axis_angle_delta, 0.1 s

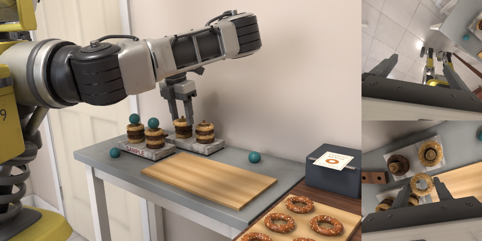R 470 -185 950, 12 -6 -99, -42 -91 0, 56. L 300 269 1140, 0 0 -100, 0 -100 0, 110. Base. Camera -439 -580 1233, 88 39 -28, 39 -92 -6

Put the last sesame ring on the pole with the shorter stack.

right position: 4.6 1.8 1.3; rotation: 0.00 0.00 1.00 2.0; gripper: 5.2
left position: 0.0 0.0 0.0
base: 0.0 0.0 0.0
